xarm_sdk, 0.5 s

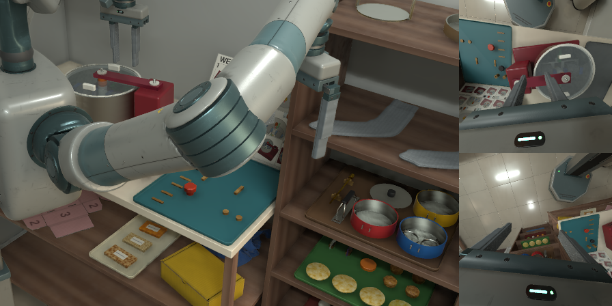R 401 -450 496, 0 0 -100, 0 100 0, 128. L 453 311 344, 0 1 -100, -60 80 1, 49. Base. Camera -260 -1080 1012, 54 66 -53, 80 -60 7
right.set_servo_cartesian([400.6, -450.2, 495.8, -180.0, -0.1, 180.0])
right.set_gripper_position(850)
left.set_servo_cartesian([453.3, 310.7, 344.2, 179.7, 0.2, -143.4])
left.set_gripper_position(328)
base.move(0.0, 0.0, 0.0)

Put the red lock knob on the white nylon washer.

right.set_servo_cartesian([400.6, -451.1, 495.5, -180.1, -0.1, 180.0])
left.set_servo_cartesian([480.7, 186.1, 318.4, 180.0, 0.0, -119.6])
